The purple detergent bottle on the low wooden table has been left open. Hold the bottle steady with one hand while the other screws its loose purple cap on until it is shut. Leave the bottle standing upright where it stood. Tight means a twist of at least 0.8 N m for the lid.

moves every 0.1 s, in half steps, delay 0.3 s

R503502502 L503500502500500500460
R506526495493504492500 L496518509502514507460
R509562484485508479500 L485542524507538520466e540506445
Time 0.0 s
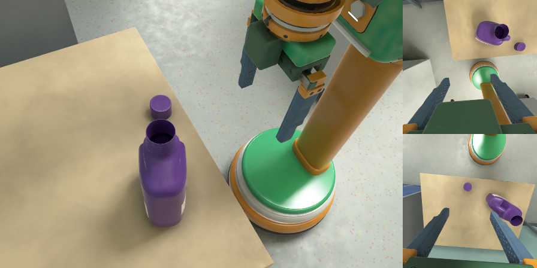C559 R488602391500600500546500411080e523561423 L526600319500600499455501589080e572559332

R513588475480514470500 L476556537512554531500
R518600469473522466500 L472558542516556536500
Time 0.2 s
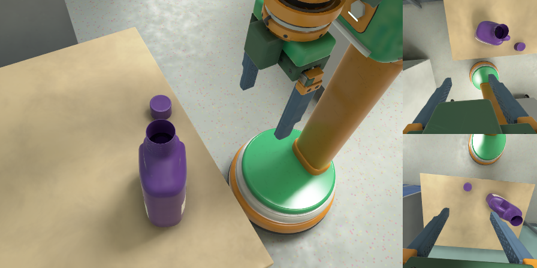C559 R488602391500600499546499411080e523561423 L525600319500600500456500590061e572559332

R524604471471530462500 L473560544518552540500
R530602472472536457500 L473558550520550544500
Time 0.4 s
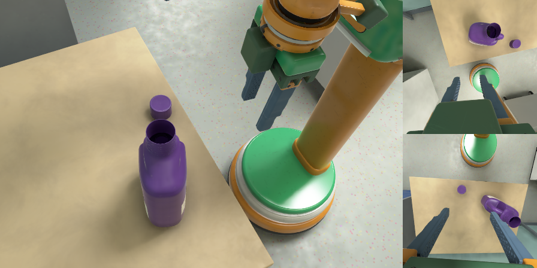C559 R488610389510599493542490410080e520564425 L523606322492600504472494596038e576560327

R531596475472542457500 L475558551522546548500
R529592477473550456500 L477558552524538552500
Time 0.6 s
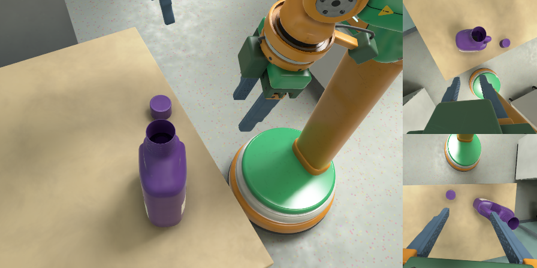C559 R490622385522596482531475408080e516569429 L520613327480597512493486599038e581562320

R526584482476554455500 L475558554523530557500
R519578487480556456500 L475556554522522561500
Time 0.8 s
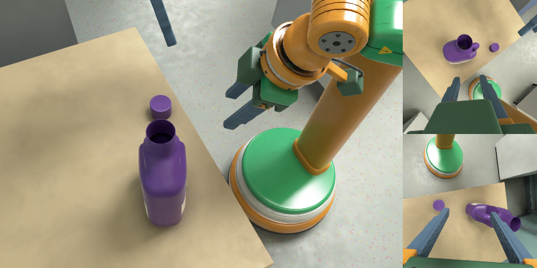C559 R493633382534589469514462408080e512576433 L517619332468592524514480597038e586567313

R512572494486560458500 L476556549519510561500
R507568500490562460500 L479556546518498560500
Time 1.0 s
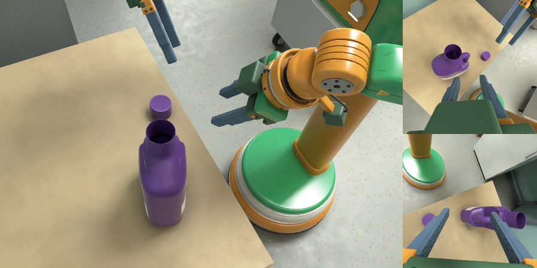C559 R496642379541578453489453412080e510584439 L514625338455581537531476592038e590575308

R500566507491562461500 L482552541515488553500
R495564514494564464500 L484546535513478547500e470530503
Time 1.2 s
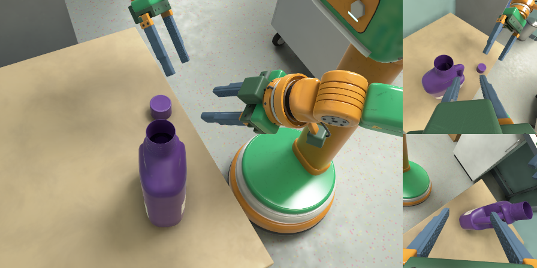C559 R498651378542568440463452420080e510592444 L511631344441566547543477587038e595583304

R490566520498564466500 L486540529509474539500e453526510
R485566527499564467500 L488544516503466530500e451552516
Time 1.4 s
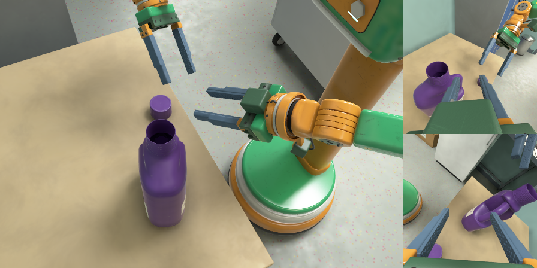C559 R498658378536559428439456434080e511598450 L508637348428549549546481587038e597591303

R482566534501566468500 L491546516501462523500e453572523
R481568543502568470500 L492548511497454518500e448584537
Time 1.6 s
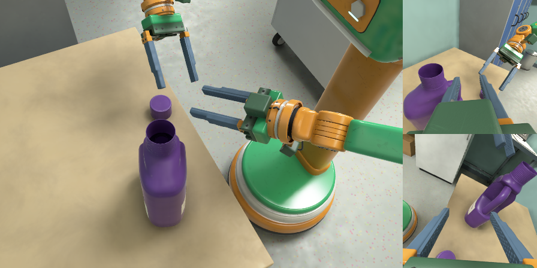C559 R497665379526553419420465451080e513604455 L506641352417533545542484589038e595594303

R481568553505568474500 L493552510492446511500e443590555
R481568560508568476500 L497556508490440503500e442596576
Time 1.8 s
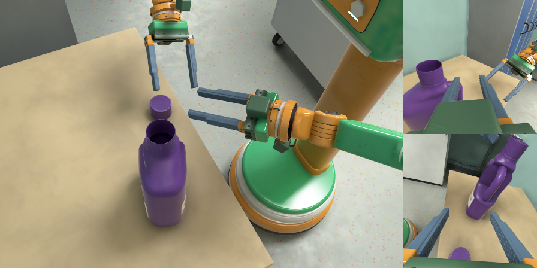C559 R495672382512550414407476473080e515608459 L505646354409524534532486594038e590599304

R484562563509562482500 L500558507488438493500e445588591
R487552558508552486500 L505556506485440487500e464582600
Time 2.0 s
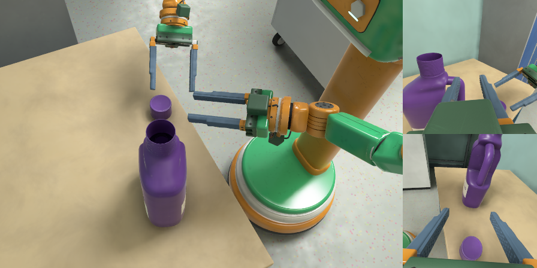C559 R493679387496550414401487497080e519612464 L504651356403518518516489598038e585608308

R494534542505536489500 L508540503488456486500e485560578
R499516519 L507518500496480492500
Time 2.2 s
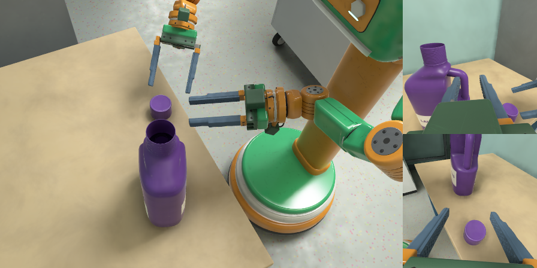C559 R490686393479553418402496522080e523616468 L503657357402518495494492600038e578619316

hold
R502498497502500501500 L501500496
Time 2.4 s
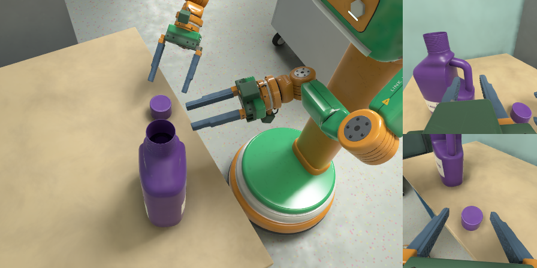C559 R489691399468557424408500538080e529619471 L503663358406522474473499596038e574628327

L501500498500500500500
hold
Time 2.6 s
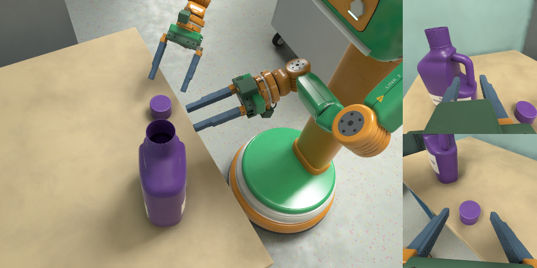C559 R488692401466557425409501542080e531621473 L503664358408524469468500595038e574631331

hold
hold
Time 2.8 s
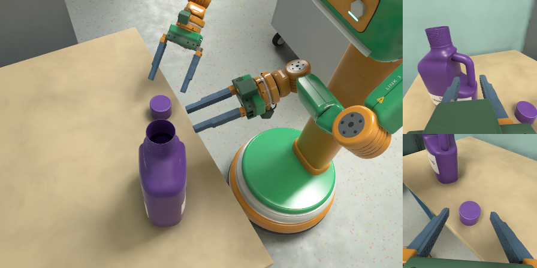C559 R488692400466558426409500542080e531621473 L503664357408524469468500595038e574631331

hold
R505498496 L504498498
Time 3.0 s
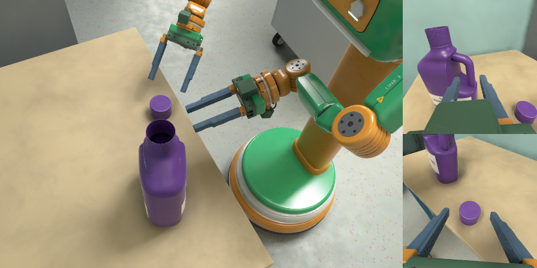C559 R488692400466558426409500542080e531621473 L503664358408524469468500595038e574631331

L504498498
hold
hold
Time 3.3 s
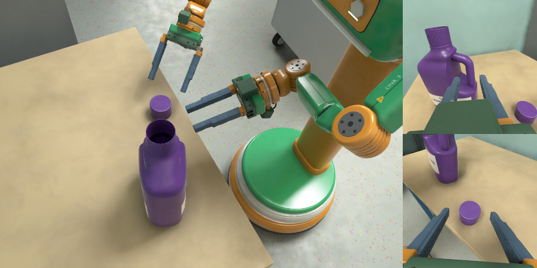C559 R488692400466558426409500542080e531621473 L503664358408524469468500595038e574631331

R493518485 L476504492e502504504
R485538469 L451510486e497504510
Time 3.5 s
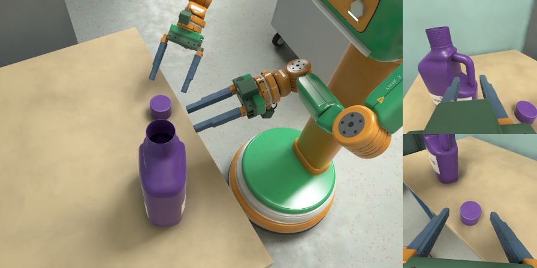C559 R489692400466558426409500542080e531621473 L504664358408524469468500595038e574631331

R483546465 L443514483
R486544468 L447514484
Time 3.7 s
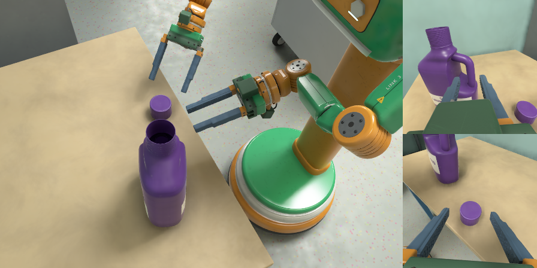C559 R488693400466558426409500542080e531621473 L503664357408524469468500595038e574631331

R490538473 L455510487e495504514
R491532479 L465508490
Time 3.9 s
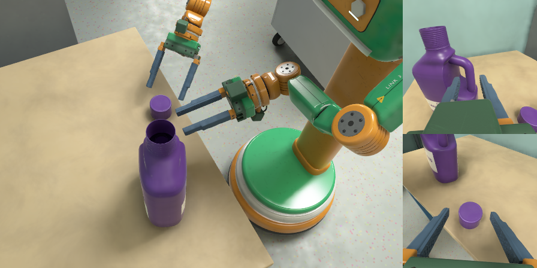C559 R486697396466557425409500542080e529624468 L497665356408524469468500595038e574632332

R495524486 L477508491
R497514490 L486504492
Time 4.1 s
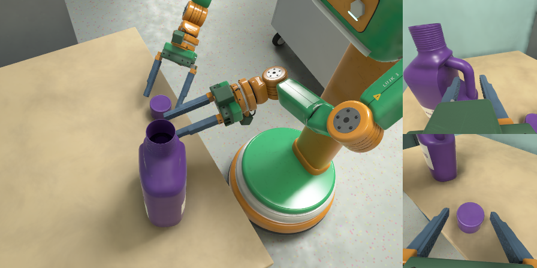C559 R485702393466557425409500541080e528628463 L491667354408524469468500595038e572631334

R501506496 L494502495
L498500499
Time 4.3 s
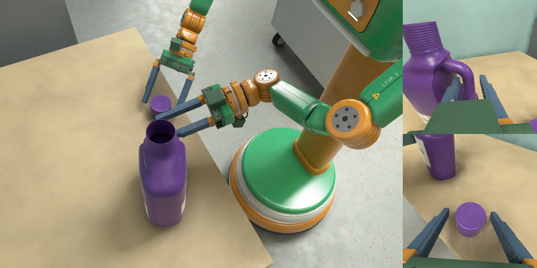C559 R484705390466557425409500541080e528631458 L487668353408524469468500595038e572632335

R503500500
R503500500500500500460 L503498500500500500462
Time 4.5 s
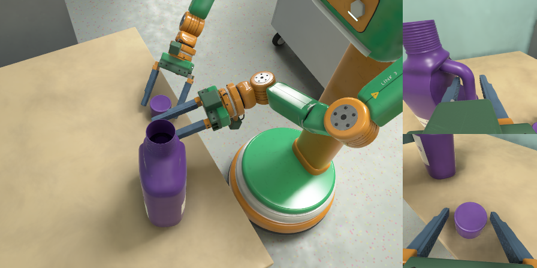C559 R483707390466557425409500542080e528632455 L486668352408524469468500595038e571632336

R503498500500500500460
R501498498500500500460
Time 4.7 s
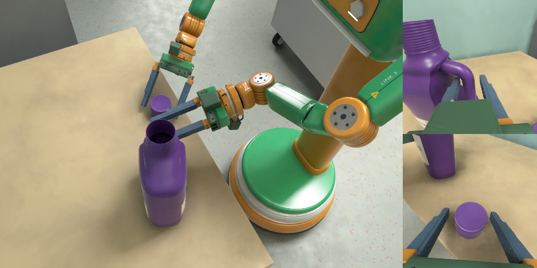C559 R483707390466558426409500542080e528632455 L485668352408524469468500595038e571632336

R500500500499500502460
R503500500499500502490
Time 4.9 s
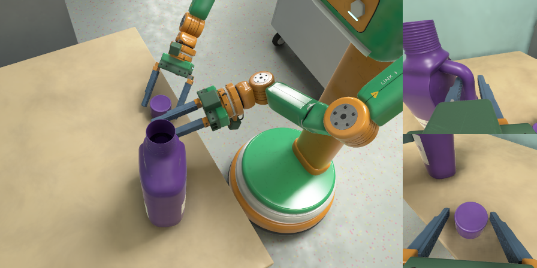C559 R483707390466558425409501542067e528632455 L485668352408524469468500595024e571632336

R504500501502500501490
R503500500502500501490
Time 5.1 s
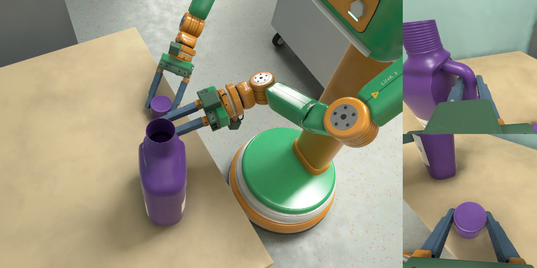C559 R483707389466557425409501542057e528632455 L485668352408524469468500595024e571632336

R502500501500500500500
hold
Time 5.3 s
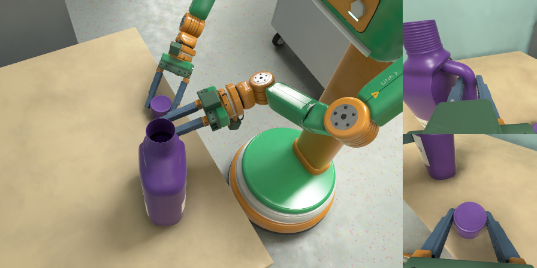C559 R483707390466557425409500542057e528632454 L485668352408524469468500595024e571632336

hold
hold
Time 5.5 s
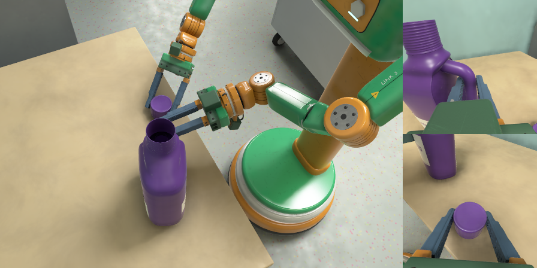C559 R483707390466557426409500542057e528632455 L485668352408524469468500595024e571632336

R501470508500498500500
R500436517502494501500
R500410520502486501500
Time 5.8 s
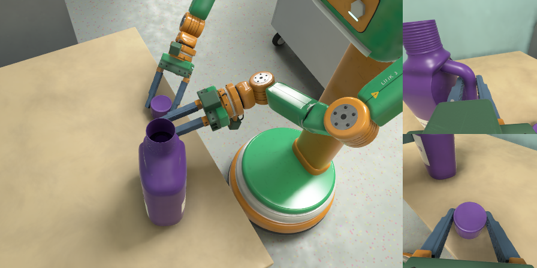C559 R483707390466557425409500542057e528632455 L485668352408524469468500595024e571632336

R501398516500480500500
R502394507500478497500 L503500500
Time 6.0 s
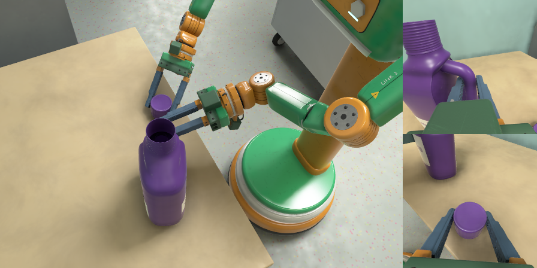C559 R483705390466558426409500541057e527631457 L485668352408524469468500595024e571632336

R501392498500476497500
R499392484500476500500
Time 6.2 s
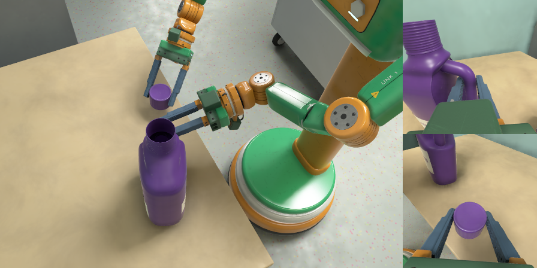C559 R483696393469558425407499537057e525623464 L485668352408524469468500595024e571632336

R499394474500478500500
R498396462498478499500e485438487
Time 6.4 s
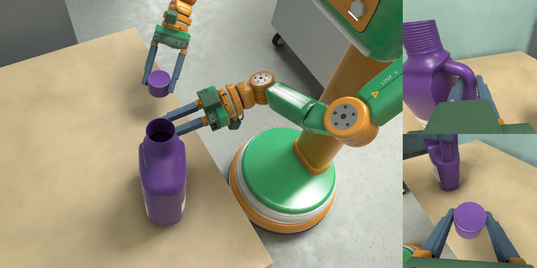C559 R483684394476559423405499530057e521613467 L485668352408524469468500595024e571632336

R498398452498478499500e487452481
R499404444500478500500e485466474
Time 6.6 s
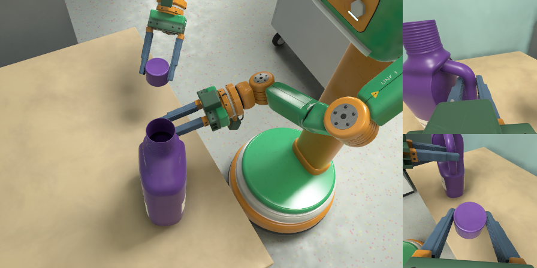C559 R483673393482559421402499522057e519603468 L485668352408524469468500595024e571632336

R502408437498478499500e481470461
R505416429497478500500e476476448
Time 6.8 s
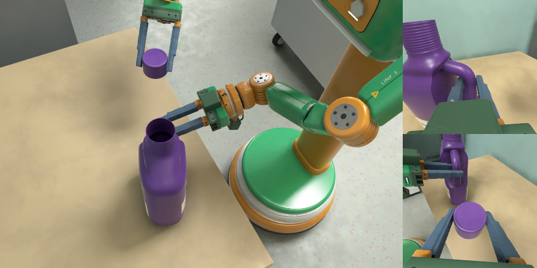C559 R483662389489559420401500514057e517596467 L485668352408524469468500595024e571632336

R508424422497478500500e477474436
R514438413497478500500
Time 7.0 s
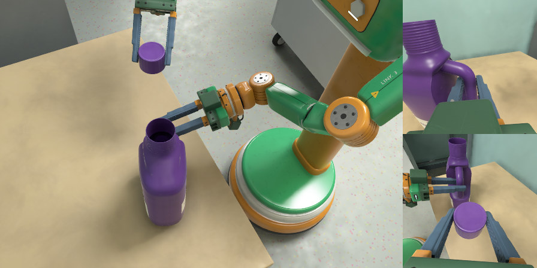C559 R482652384495560420400500506057e516592464 L485668352408524469468500595024e571632336

R517454409494480501500
R520472415494482501500
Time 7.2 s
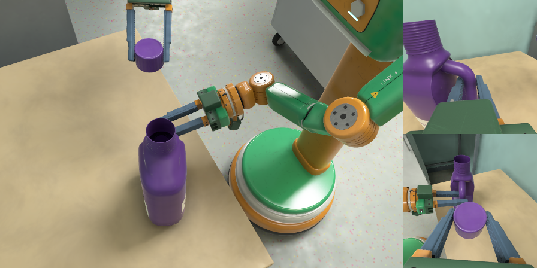C559 R483643377502560420400500498057e514588459 L485668352408524469468500595024e571632336

R519486430496486499500
R514496458497492500500
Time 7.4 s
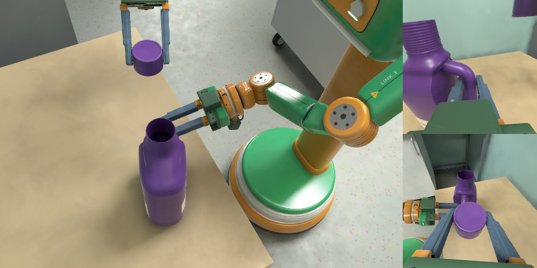C559 R484637368509560420401501489057e512586451 L485668352408524469468500595024e571632336

hold
hold
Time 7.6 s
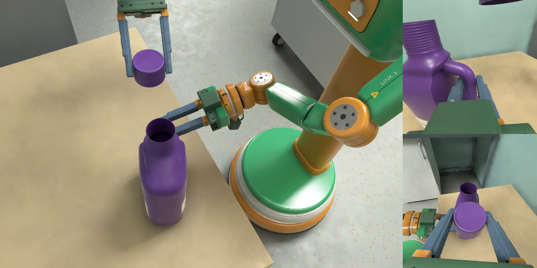C559 R485633358515558420402501482057e510586443 L485668352408524469468500595024e571632336

hold
R503500500
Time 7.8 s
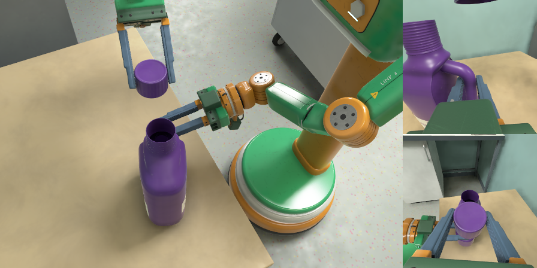C559 R487633353518558420402501478057e510587438 L485668352408524469468501595024e571632336

hold
R508500479
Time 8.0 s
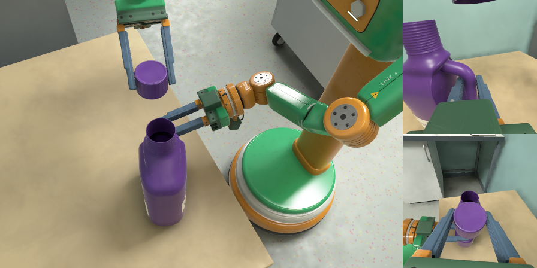C559 R487633353518557420402500478057e510587438 L485668352408524469468501595024e571632336

R515502442
R522504419
R522504419
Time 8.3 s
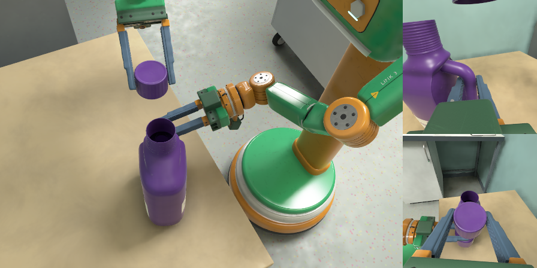C559 R487633353518557420402500478057e510587438 L485668352408524469468501595024e571632336

R517504436
R513506455
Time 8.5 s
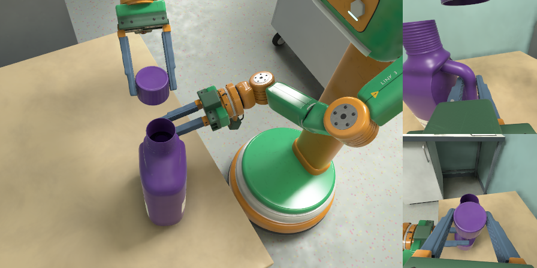C559 R488633348518558420402500478057e510588433 L485668352408524469468501595024e571632336

R509508474
R504508491
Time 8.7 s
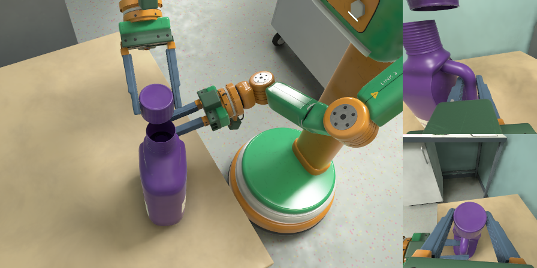C559 R490634339518558421402501478057e511589426 L485668352408524469468501595024e571632336

R501508498
R502510501
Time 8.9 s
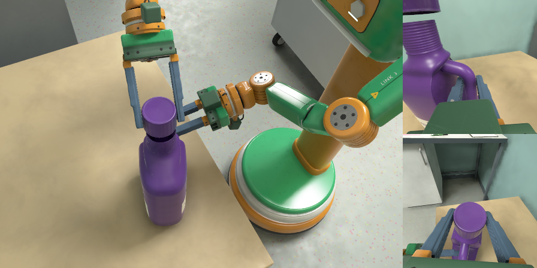C559 R491634334518558420402500478057e512590421 L485668352408524469468501595024e571632336

R504508501
hold
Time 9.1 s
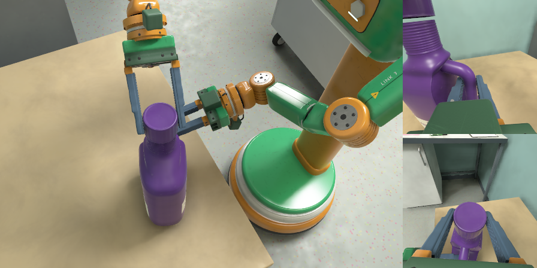C559 R492635332518557420402500478057e512591420 L485668352408524469468501595024e571632336

hold
hold
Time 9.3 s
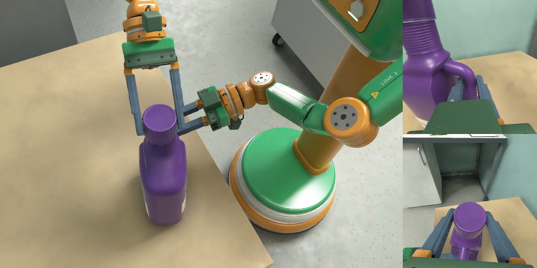C559 R492637332518557420402500478057e512592419 L485668352408524469468501595024e571632336

hold
hold
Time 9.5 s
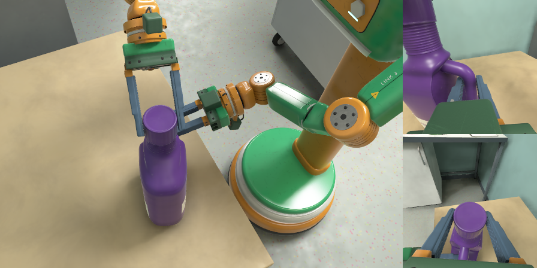C559 R492637332518557420402500479057e512592419 L485668352408524469468501595024e571632336

R503500502
hold
R503500502
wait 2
